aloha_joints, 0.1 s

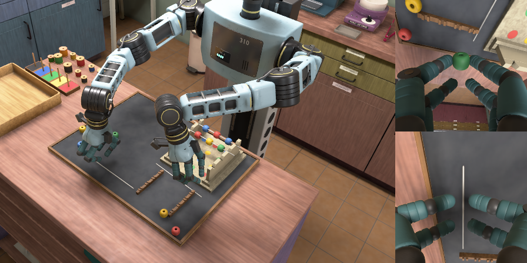R joints 79 9 -68 42 -114 91 30, 637 -127 45, 7 0 -100, -100 1 -7, 14, tips 19 -14 109, 19 16 109, -19 16 109, -19 -16 109. L joints 106 14 -113 59 -79 101 -124, 562 177 123, -10 36 -93, -96 -27 0, 18, tips 19 17 131, 19 -18 131, -19 -13 130, -19 14 130. Torso joints 685. Base. Camera 1174 576 949, -62 -41 -67, -61 79 8
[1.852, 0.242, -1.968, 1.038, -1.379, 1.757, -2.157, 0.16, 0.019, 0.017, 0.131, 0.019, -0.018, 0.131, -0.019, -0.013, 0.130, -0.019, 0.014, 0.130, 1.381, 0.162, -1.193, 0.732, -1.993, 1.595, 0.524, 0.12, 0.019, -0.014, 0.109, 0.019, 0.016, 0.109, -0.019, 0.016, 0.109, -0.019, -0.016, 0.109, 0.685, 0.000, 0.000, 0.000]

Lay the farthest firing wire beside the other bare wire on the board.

[1.885, 0.198, -1.925, 1.129, -1.331, 1.801, -2.022, 0.03, 0.019, 0.014, 0.130, 0.019, -0.014, 0.130, -0.019, -0.013, 0.130, -0.019, 0.014, 0.130, 1.377, 0.162, -1.194, 0.734, -1.995, 1.591, 0.526, 0.09, 0.019, -0.013, 0.109, 0.019, 0.013, 0.108, -0.019, 0.013, 0.108, -0.019, -0.013, 0.108, 0.685, 0.000, 0.000, 0.000]
